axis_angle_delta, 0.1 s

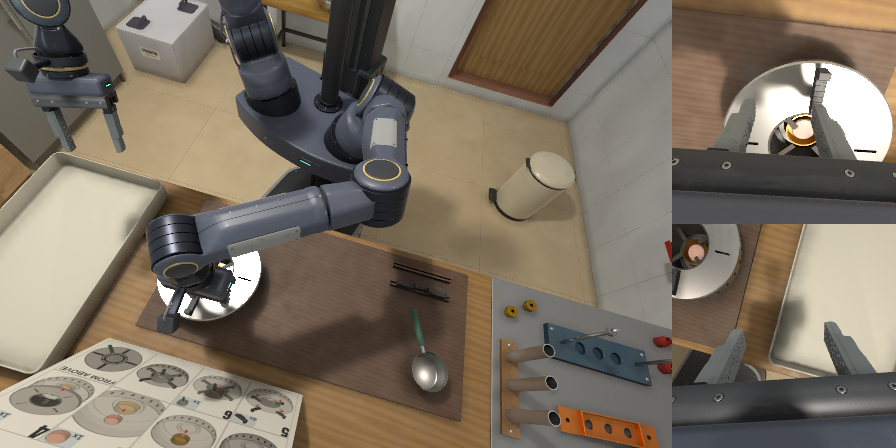R 540 -178 253, 33 26 -91, 61 -79 0, 75. L 624 138 114, 3 1 -100, 32 -95 0, 53. Base. Camera 687 372 759, -47 -16 -87, -53 84 13

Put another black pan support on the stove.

right position: 0.0 0.1 0.0; rotation: -0.85 -0.45 -0.25 0.1
left position: -3.8 4.4 -0.4; rotation: 0.20 -0.98 -0.01 2.0; gripper: 6.2
base: 0.0 0.0 0.0
